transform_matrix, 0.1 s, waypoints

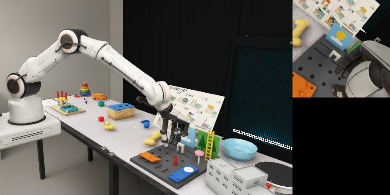R 501 -552 117, -1 1 -100, 100 5 -1, 26, tips 21 42 176, 34 90 178, 9 90 178, -14 57 94, -30 56 85. Base. Camera -280 -1204 587, 67 70 -25, 73 -68 3
matrix: -0.048 0.999 -0.010 0.501 0.999 0.048 0.013 -0.552 0.014 -0.009 -1.000 0.117; gripper: 0.026; thumb: 0.021 0.042 0.176; index: 0.034 0.090 0.178; middle: 0.009 0.090 0.178; ring: -0.014 0.057 0.094; little: -0.030 0.056 0.085
base: 0.000 0.000 0.000

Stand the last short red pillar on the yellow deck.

matrix: -0.004 1.000 -0.004 0.502 1.000 0.004 0.004 -0.590 0.004 -0.004 -1.000 0.097; gripper: 0.027; ring: -0.014 0.058 0.093
base: 0.000 0.000 -0.001
